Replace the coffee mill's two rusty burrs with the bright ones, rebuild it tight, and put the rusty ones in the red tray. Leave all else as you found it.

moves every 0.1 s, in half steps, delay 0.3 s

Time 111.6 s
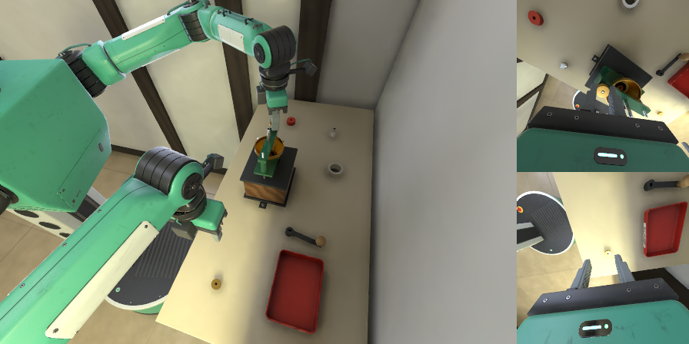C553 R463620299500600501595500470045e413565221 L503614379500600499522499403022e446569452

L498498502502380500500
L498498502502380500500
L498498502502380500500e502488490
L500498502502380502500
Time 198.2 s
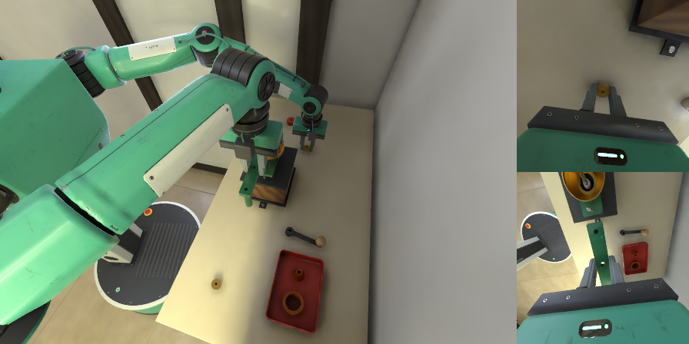C553 R491598329500600500596500470023e432549257 L534665402500600500405500530023e452583439

R519482605e514498620
R517500590
R512524561
R506544534
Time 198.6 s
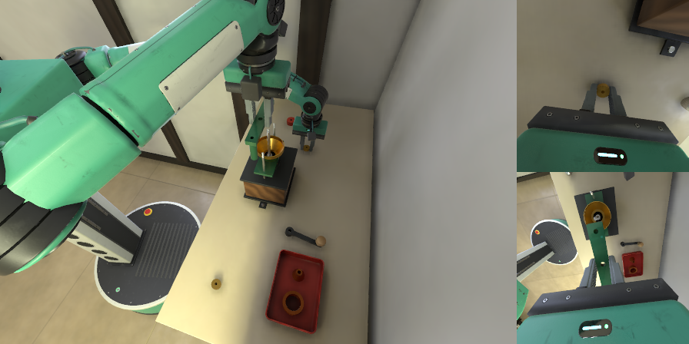C553 R496583349500600500596501470023e436543280 L534665402500600500405500530023e452583439

R502554511
R498554502
R496544497
R496528497
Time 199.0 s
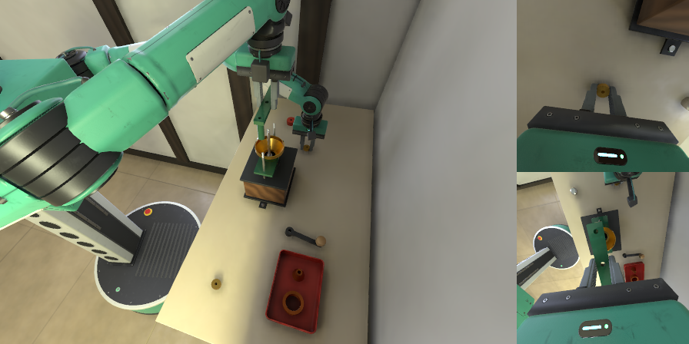C553 R499589365500600500596500470023e438547294 L534665402500600500405500530023e452582438

R496512497
hold
hold
hold
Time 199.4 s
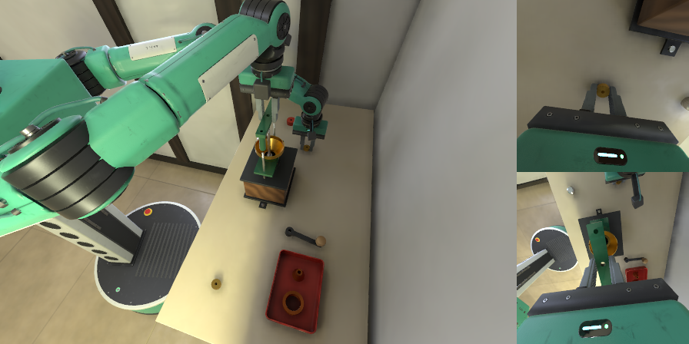C553 R499598365500600500596500470023e439550293 L534665402500600500405500530023e452582439

R498496498
hold
L496498497
hold
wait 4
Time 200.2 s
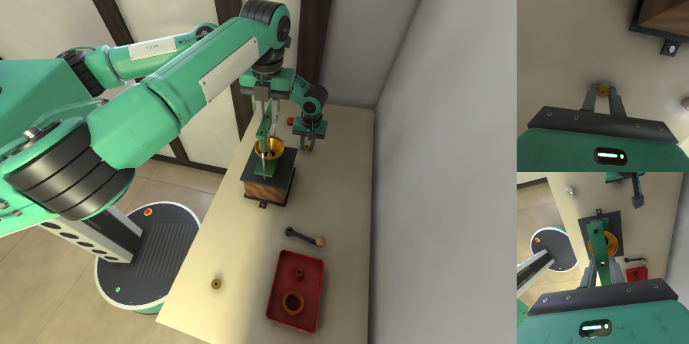C553 R499598365500600500596500470023e440550293 L534665402500600500405500530023e452582439

hold
hold
hold
hold
R497498495
hold
R497498495
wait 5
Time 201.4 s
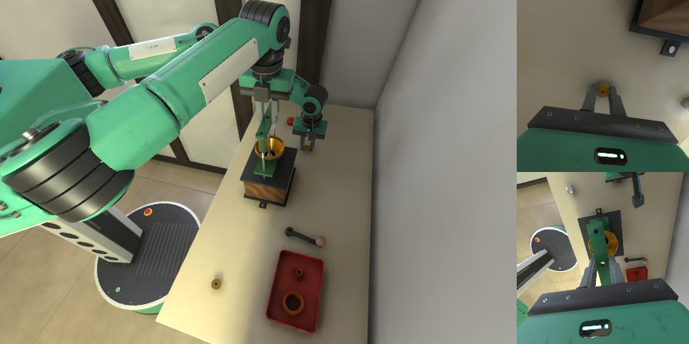C553 R499598364500600500596500470023e440550292 L534665402500600500405500530023e452582438

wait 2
R496498497
R496500497
R496504497
R497506495
R497508495
R498508498
R498506500
R496506499
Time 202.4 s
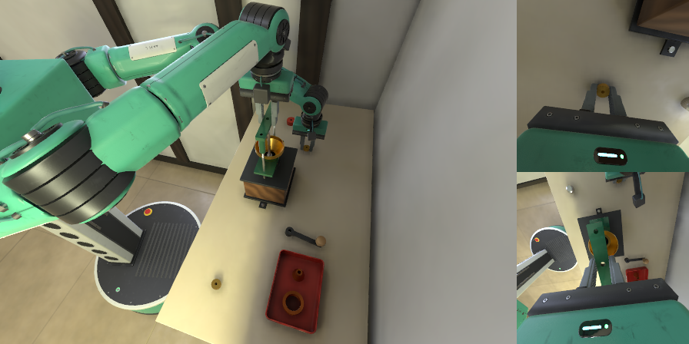C553 R499600364500600500595500470023e440551292 L534665402500600500405500530023e452582438

R496506499
R496506497
R498504498
hold
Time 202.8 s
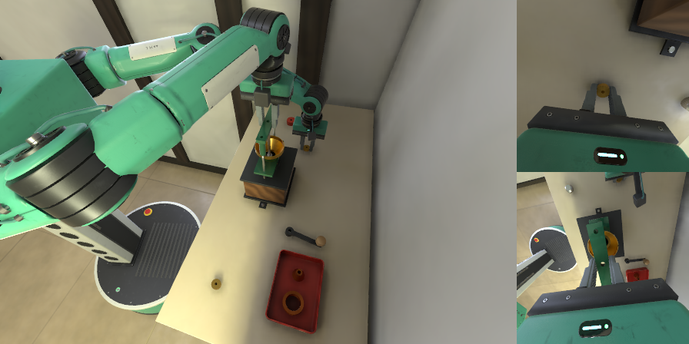C553 R499602364500600500595500470023e440552291 L534665402500600500405500530023e452582438

hold
hold
R496512497
R496530497
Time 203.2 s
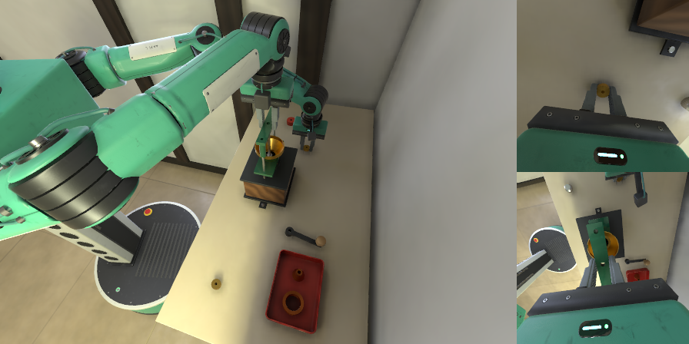C553 R499603364500600500595500470023e440552291 L534665402500600500405500530023e452582438

R496548497
R498556498
R498550498
R498538498
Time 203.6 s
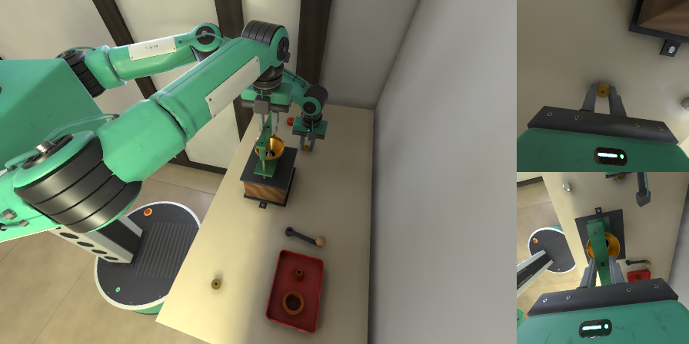C553 R499608364500600500596500470023e441554290 L534665402500600500405500530023e452582438

R496524497
R496516497
R498506498
hold
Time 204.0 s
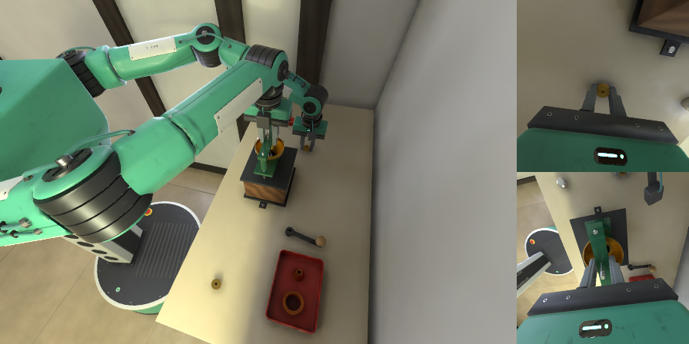C553 R499619364500600500596500470023e443559289 L534665402500600500405500530023e452582438

R498498500
hold
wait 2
R496498497500500500522
hold
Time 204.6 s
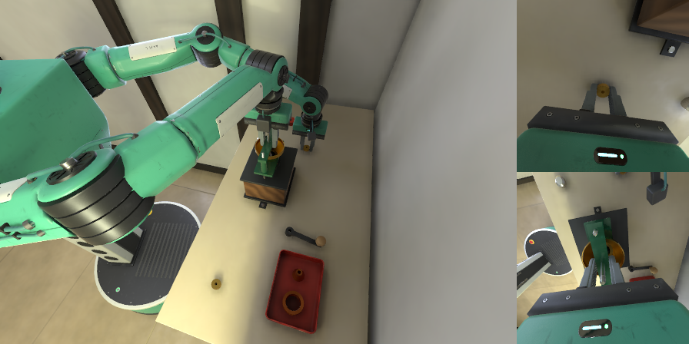C553 R499620364500600500596500470023e443560289 L534665402500600500405500530023e452582438

R498496498
R498494498
R498482500
R496464497
R496436497
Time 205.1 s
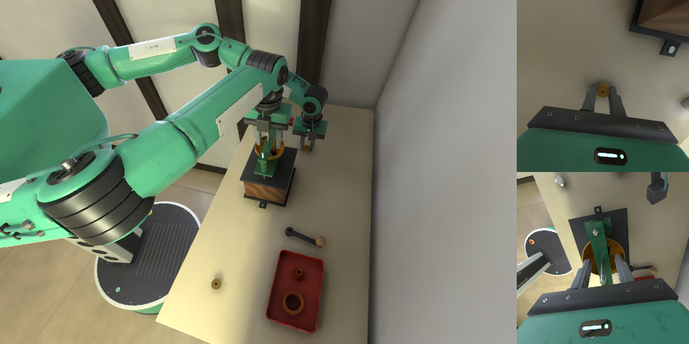C553 R499620364500600500595500470045e443560289 L534665402500600500405500530023e452582438

R496414497 L496496499
R495414495500496500500e485462514 L496482499
R492430486500490500497 L496462497
R483462471500478500500 L493428495500496498500
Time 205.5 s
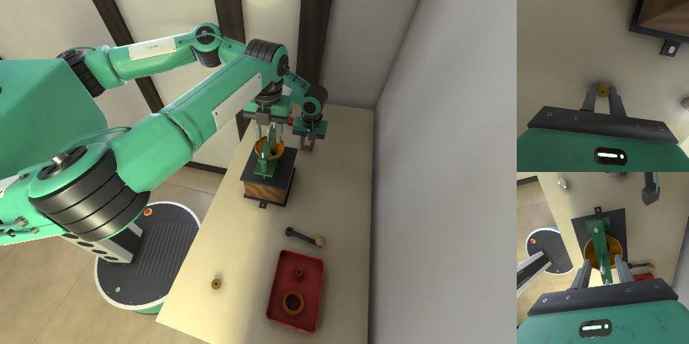C553 R499610364500600500596500470045e441555290 L534665402500600500405500530023e452582439

R478494454500464500500 L488402490500492500500e491446505
R469526432500448500500 L479384482500486500500e489432504
R460546416500434500500 L466384472502480500500e483430505
R455556405500424500500 L453388466502472500500e481430507
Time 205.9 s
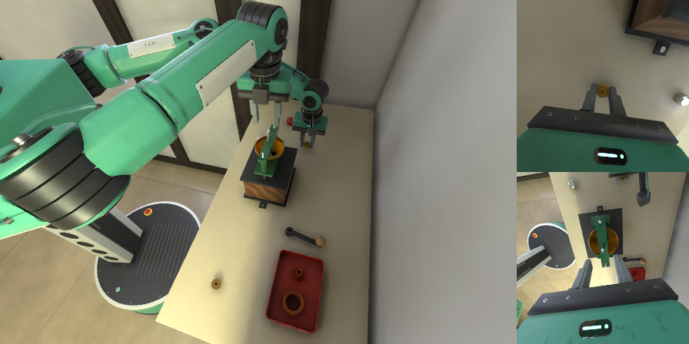C553 R497598362500600500598500479042e439550288 L533658402500600500404500529023e451578440

R454556403500420500500 L442394458500466502500e479432505
R454558403500420502500 L437398455500460502500e477434502
R453558405498422502500 L435404452500458500500e476436498
R454558403498420500500 L437406453500460500500e475438494
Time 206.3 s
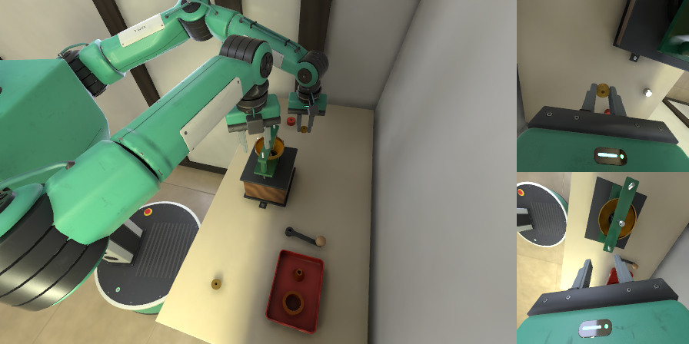C553 R490607345501600500597499524042e438554267 L527634397501600500401500515023e447561443

R452556402500420500500 L439410455500462502500e476442488
R454556403500420502500 L446422460500466502500
R454560403500420502500 L457438468500472500500
R455560405498420502500 L469466478500480500500
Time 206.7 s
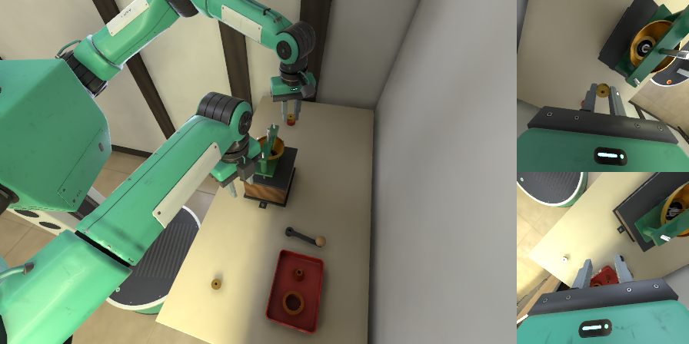C553 R480620324501600500566500575042e431562245 L514613387501600500401501485023e441546445

R455556407498422500500e440534427 L480492486500488500500
R456554411500424500500 L489518494500494500500
R461548420500432502500 L494536499
R470544436498444502500 L498538502
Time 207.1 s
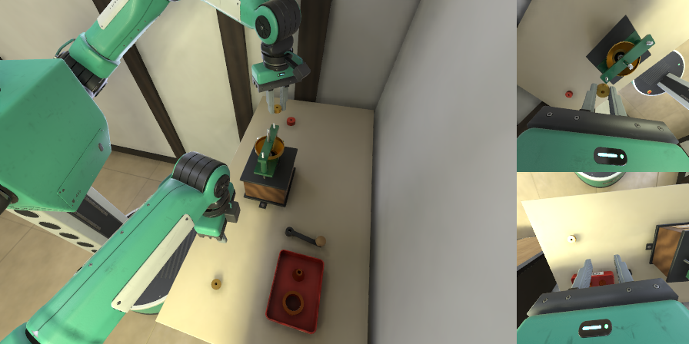C553 R470632303500600500513500599042e420572225 L504601380500600500407500465023e436537443

R478542454498458500500 L499528504
R484548475500476500500 L497512504
R491552490500492500500
R498544500
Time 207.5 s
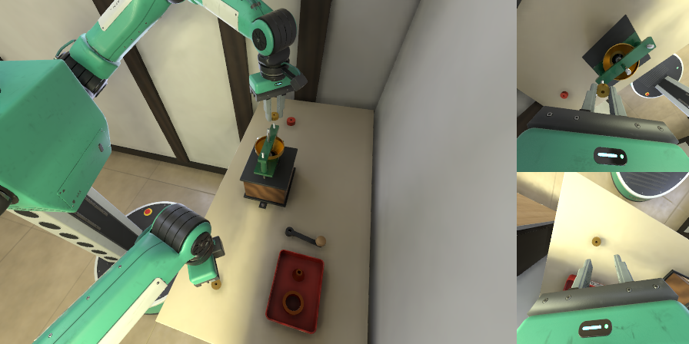C553 R462644286500600500464500593042e407579212 L503607378500600500408500462023e437539444

R500528502
R498512502
hold
hold
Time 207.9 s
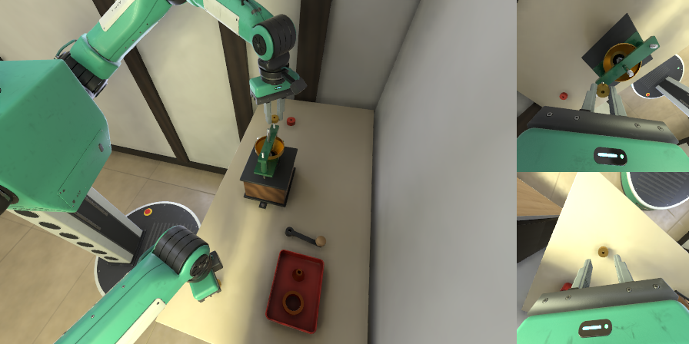C553 R460655282500600500454500589042e404584210 L503608379500600500407500462023e437540444

R500498502
hold
hold
hold
hold
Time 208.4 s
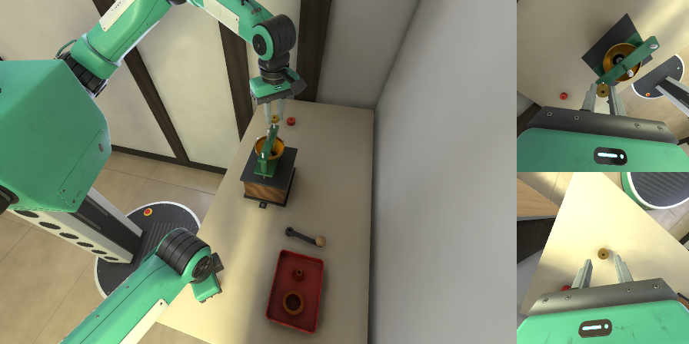C553 R460656282500600500454500589042e404585210 L503608379500600500407500462023e437540444

hold
R499498504 L499498504e503498492
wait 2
R498498502
hold
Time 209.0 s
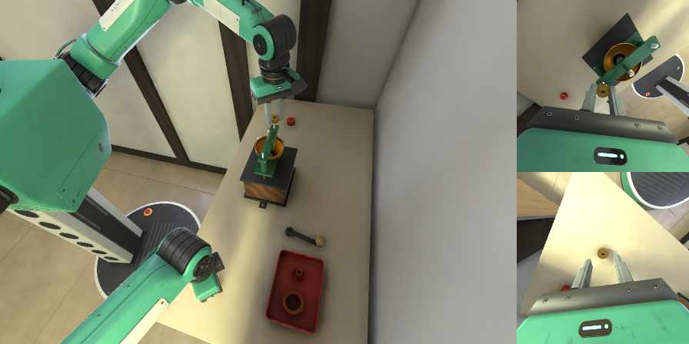C553 R461656283500600500454500589042e405585210 L503608379500600500407500462023e437539444

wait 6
L498500502
L497504504
L495508503
L496510501
L496510501
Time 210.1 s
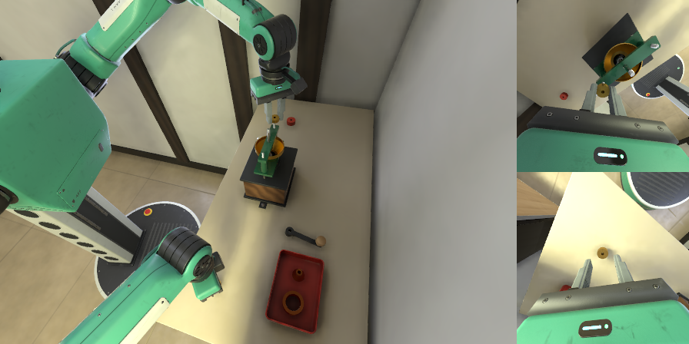C553 R460656283500600500454500589042e405584210 L503609379500600500407500462023e437539444

L498510502
L498510502
L498510502
L498508502
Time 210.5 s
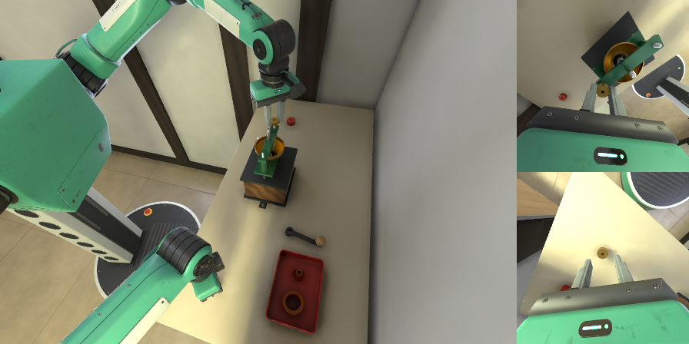C553 R460656283500600500454500589042e405584210 L503611379500600500407500462023e438540444

L498506502
L498504502
L498504502
hold
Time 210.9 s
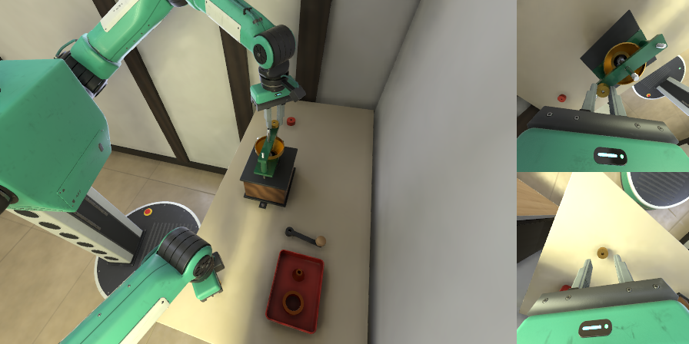C553 R460656283500600500454500589042e405584210 L503613379500600500407500462022e438541444

hold
R498510502 L498504502500548500500
R498526502 L500504502500596500500e511526508
R500538502 L500504502498616502500
R500544500e509512506 L500504502498620502500e512532510
R500534500 L500504502498622500500
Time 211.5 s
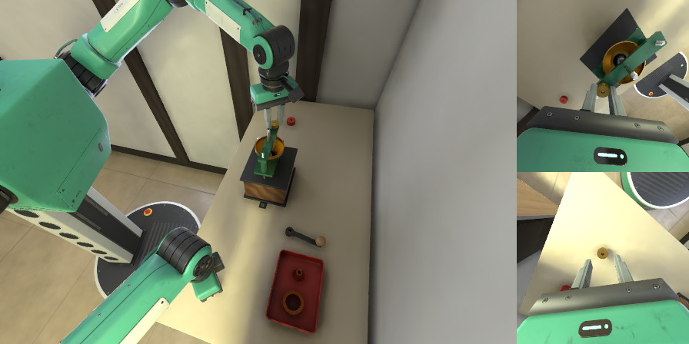C553 R460657283500600500454500589042e405585210 L503613379501600500403501475022e439542445

R498520502 L500504502500620500500e511530506
R498508502 L500504502500620500500
R498504502500500500460 L500504502498620500500e511528504
R500500500500500500460 L500504502498620500500
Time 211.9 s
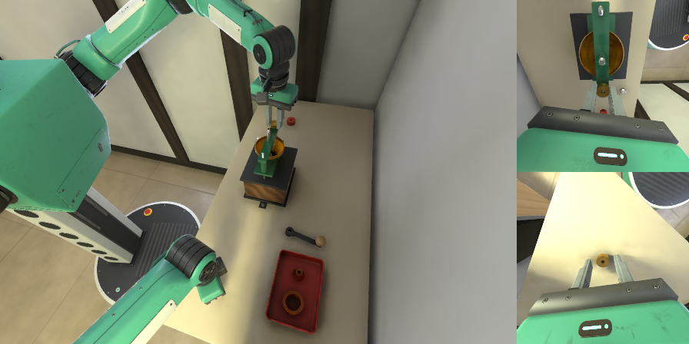C553 R460666283500600500454500589042e406588211 L503614379500600500425500566022e441549448

R500500500500500500464 L500504502500620500500e510526502
L500504502500620500500
L500504500498622500500e508524501
L500504500498620500500
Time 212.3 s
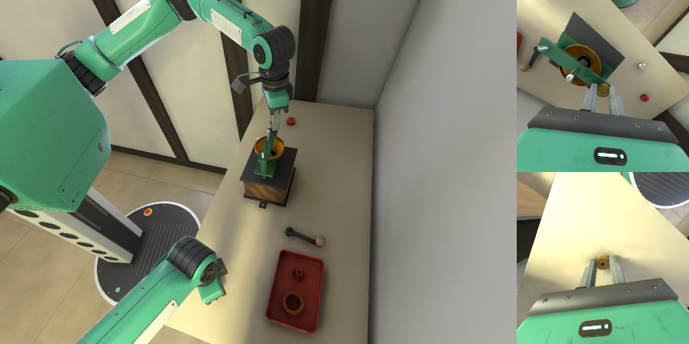C553 R460667283500600500454500589022e406588211 L503614379500600500492500600022e442553450

L500504500498618500500e508522499
L500504500498620500500
L500504500498620500500e508522499
L498504500498620500500
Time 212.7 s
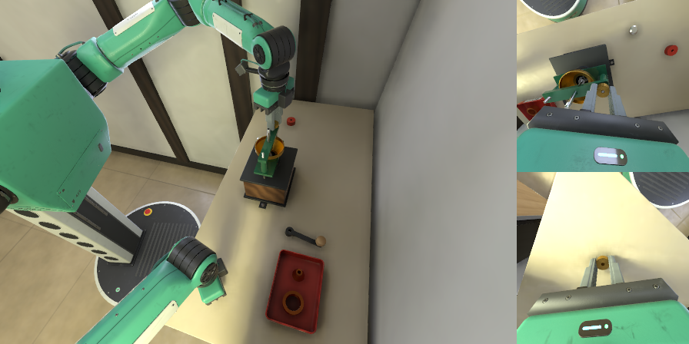C553 R460667283500600500454500589022e406588211 L503614379500600500572500570022e443557450

L498504500498620500500e506520501
L498504500498620502500
L498504500498620502500e507518497
L498504500498620500500
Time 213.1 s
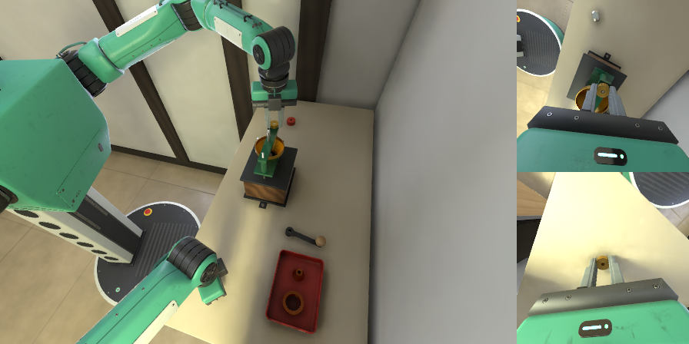C553 R460667283500600500454500589022e406588211 L503614379500600500598500479022e444561451

L498504500498620500500e506520499
L498504500498622502500
R498500502 L498504500498622500500e504516499
L498504500498620500500
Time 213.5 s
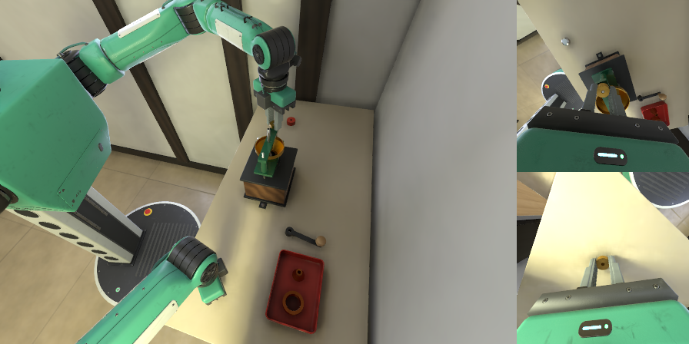C553 R460667283500600500454500589022e406588211 L503614379500600500556500417022e445564452

L498504500498604500512
L498504500498522500500e505506495
L498502502500432500500
L498498502500388500500e499488496
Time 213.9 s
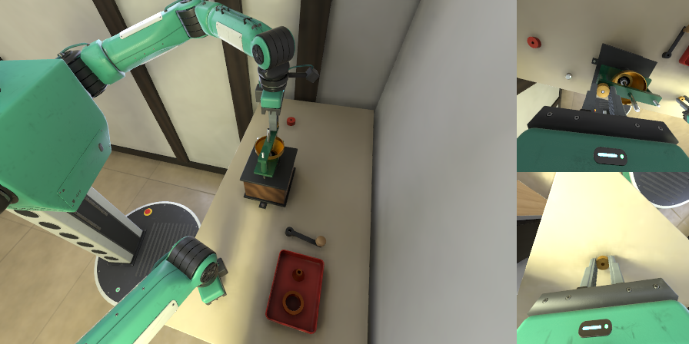C553 R460667283500600500454500589022e406588211 L503614379500600500471501404022e446567452

L498498502500380500500
L498498500500378500500e499486494
L498498500500378500500
L498496502502380500500e499486494
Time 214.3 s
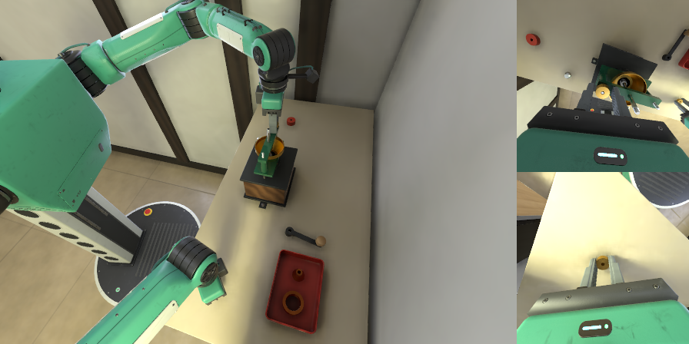C553 R460667283500600500454500589022e406588211 L503615379500600500496500400034e445566452

L498498502502378500500
L498498502500378500500e499486494
L498500502500380500500
L498498502500380500500e497484493
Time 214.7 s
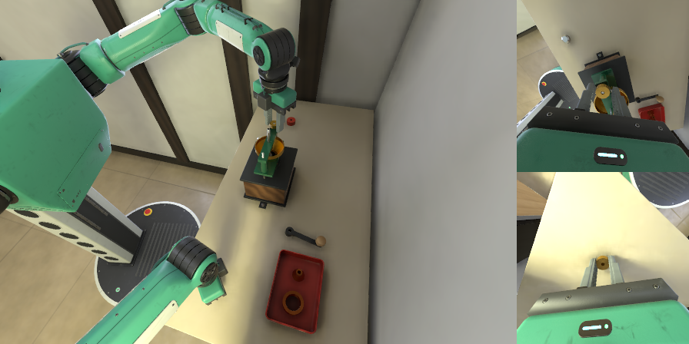C553 R460667283500600500454500589022e406588211 L503614379500600500583500444034e445562452

L498498502502378500500
L498498502502378500500
L498498502500378500500e497482491
L498498502500378500500
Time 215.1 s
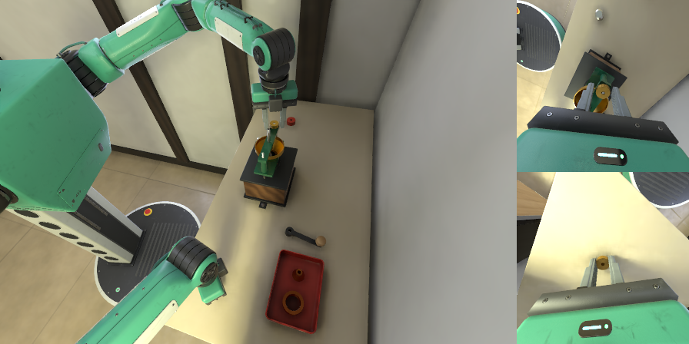C553 R460667283500600500454500589022e406588211 L503615379500600500596500529034e444559451

L498496502500380500500
L500498502502380500500e498484489
L500500502502378500500
L498498500500378500500e496478487
